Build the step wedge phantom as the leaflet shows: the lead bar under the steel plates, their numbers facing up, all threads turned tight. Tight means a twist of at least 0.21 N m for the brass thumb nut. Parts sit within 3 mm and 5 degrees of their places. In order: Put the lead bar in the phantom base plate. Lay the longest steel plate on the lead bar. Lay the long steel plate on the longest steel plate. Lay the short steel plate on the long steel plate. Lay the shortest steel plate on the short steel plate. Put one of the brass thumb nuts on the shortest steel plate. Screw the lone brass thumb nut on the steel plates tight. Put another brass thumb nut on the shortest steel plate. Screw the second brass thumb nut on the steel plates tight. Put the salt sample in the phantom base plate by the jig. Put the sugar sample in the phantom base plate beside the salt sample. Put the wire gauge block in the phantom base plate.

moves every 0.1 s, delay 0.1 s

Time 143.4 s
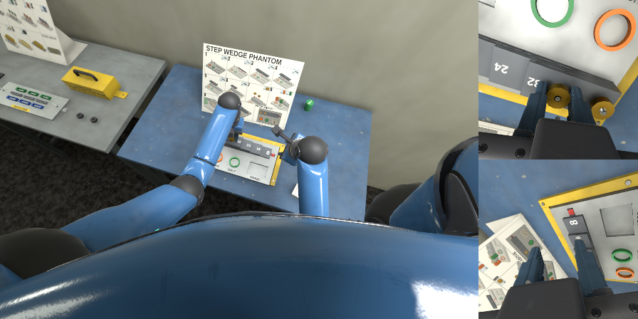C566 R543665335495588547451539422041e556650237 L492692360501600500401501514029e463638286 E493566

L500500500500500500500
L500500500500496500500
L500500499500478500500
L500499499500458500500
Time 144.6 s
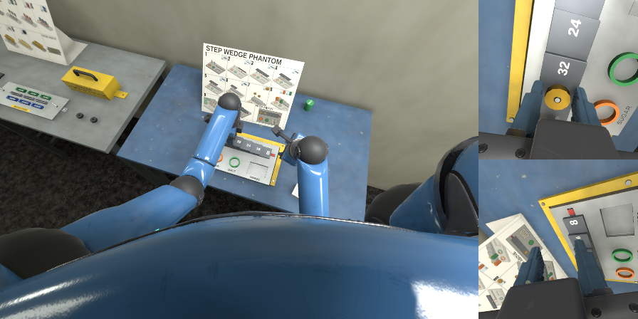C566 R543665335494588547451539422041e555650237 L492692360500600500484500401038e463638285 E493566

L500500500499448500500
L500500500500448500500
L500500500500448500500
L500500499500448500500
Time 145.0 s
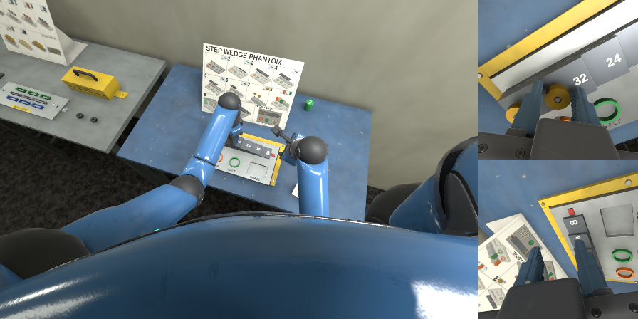C566 R543665334495588547451539422041e556650236 L492692360500600500561500421038e464638285 E493566

L500499499500447500500
L500499500500447500500
L500500500499448500500
L500500500499448500500
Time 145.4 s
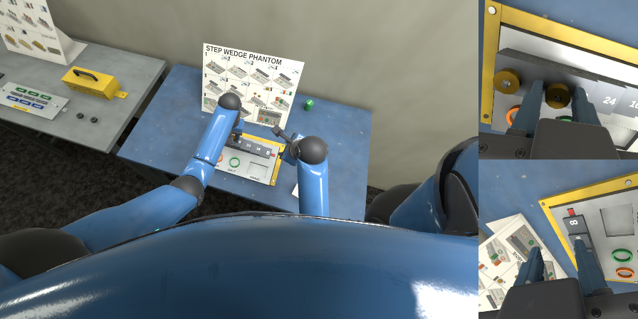C566 R543665335495588547451539422041e556650237 L492692360500600500600500490038e464638285 E493566

L500500500500448500500
L500500500500448500500
L500500500500447500500
L500499500500447500500
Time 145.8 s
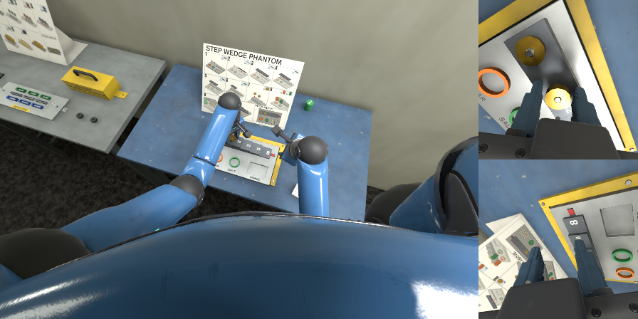C566 R543665334494588547451539422041e555650236 L492692360500600499576500565038e464638286 E493566

L500499499500448500500
L500500499500448500500
L500500500499447500500
L500500500499447500500
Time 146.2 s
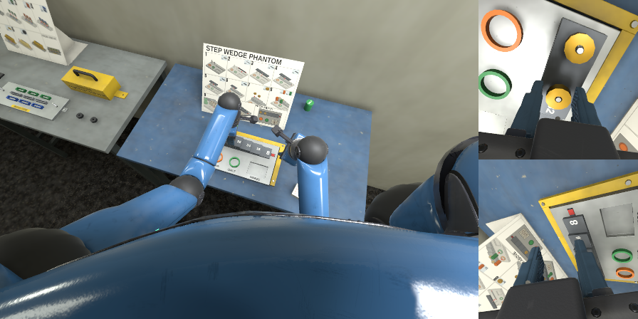C566 R543665334494588547451539422041e556650237 L492692360500600500505500600038e463638285 E493566

L500500500500448500500
L500500500500451500477
L500499500500466500500
L500499500500483501500
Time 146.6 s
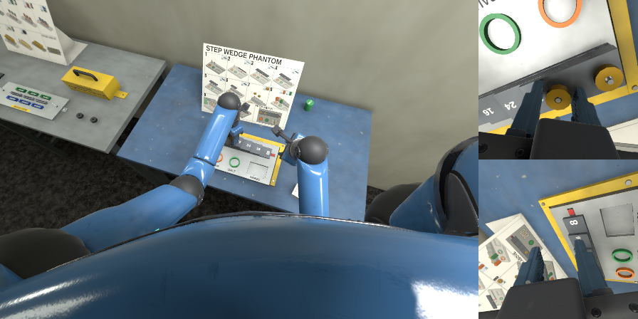C566 R543665334494588547451539422041e556650236 L492692360501600499432501573038e463638286 E493566

L500500500500494501500
L500500500500499500500
hold
hold
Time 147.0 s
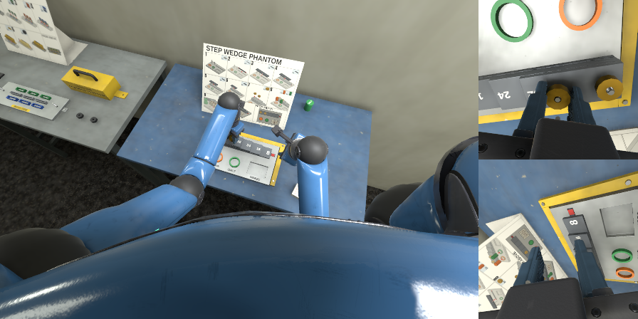C566 R543665335494588547451539422041e555650237 L492692360501600499421501562029e463638286 E493566

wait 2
L501500500500523500500
L501499500500546500500
L501499500500552499500
L501499500500553499500
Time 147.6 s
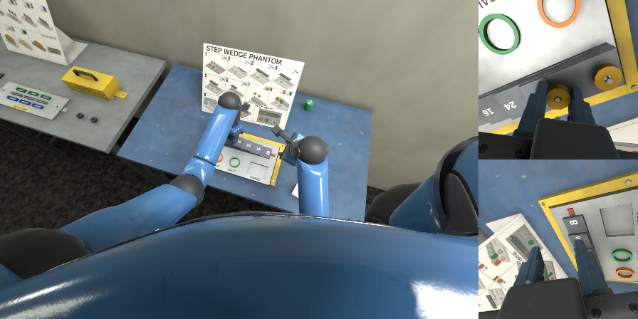C566 R543665335495588547451539422041e556650237 L492692360500600499447501585029e464638286 E493566

L500499500501553499500
L501499500501553499500
L501499500500553500500
L501499500500553500500
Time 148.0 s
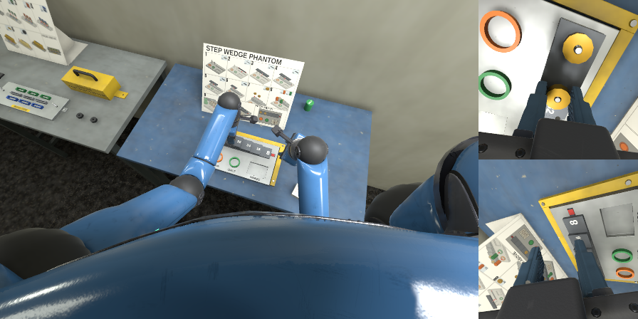C566 R543665334495588547451539422041e556650236 L492692360501600499526500597029e463638286 E493566

L501499500501554499500
L500499500501553499500
L500499500500553500500
L500499500500553500500
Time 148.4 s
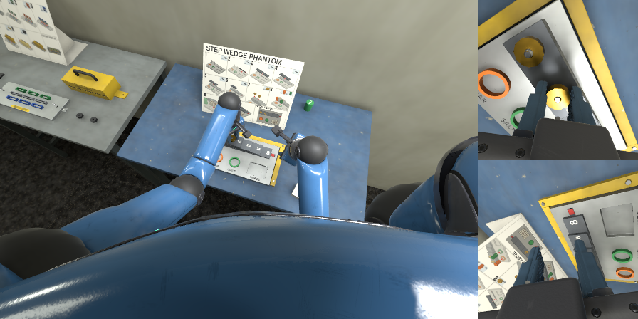C566 R543665334495588547451539422041e556650236 L492692360500600499589500546029e464638286 E493566

L501499500500553499500
L501499500500553500500
L500499500501553499500
L500499500501553499500
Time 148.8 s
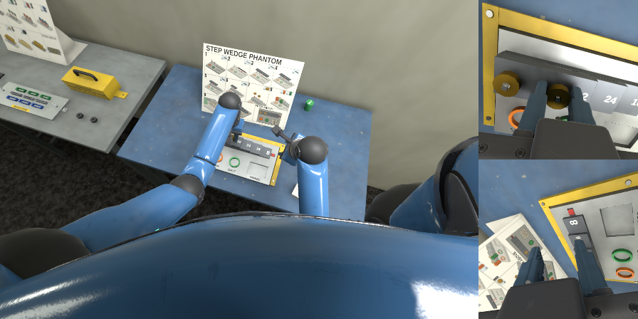C566 R543665334495588547451539422041e556650237 L492692360500600499594500467029e464638286 E493566

L500499500500553500500
L500499500500553500500
L500499500501553500500
L500499500500554500500
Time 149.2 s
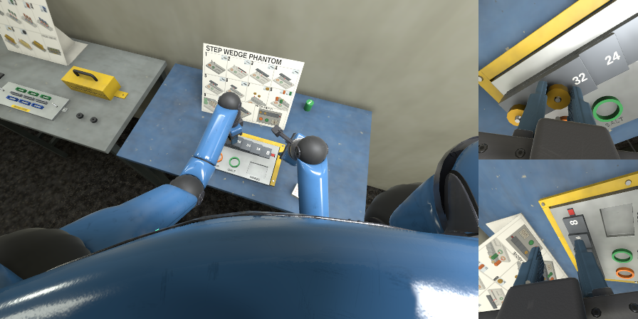C566 R543665335494588547451539422041e555650237 L492692360500600500540500408029e464638286 E493566

L500499500500554500500
L500499500501553499500
L500499500501553499500
L500499500501553500500
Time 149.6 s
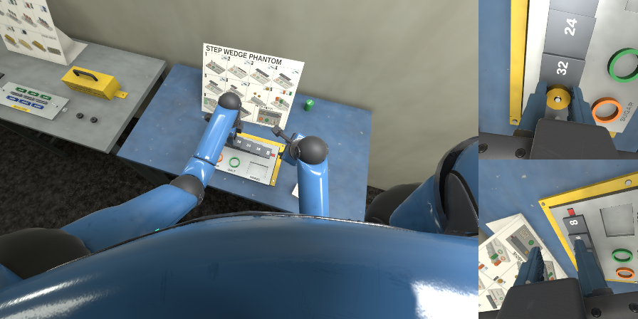C566 R543665334494588547451539422041e556650237 L492692360500600500460500409029e463638286 E493566

L500499500501553500500
L500499500500553499500
L500499500500553499500
L500499500501549499510
